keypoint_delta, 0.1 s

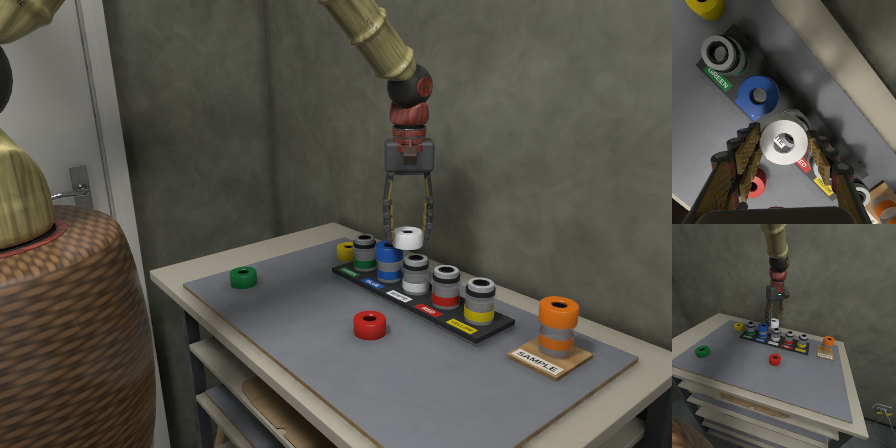R 131 356 1031, 0 100 1, 100 0 -5, 57. Base. Camera 1360, -1 31 95, 100 3 0

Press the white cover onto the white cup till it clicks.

R514509491511501497493499499 B500500500
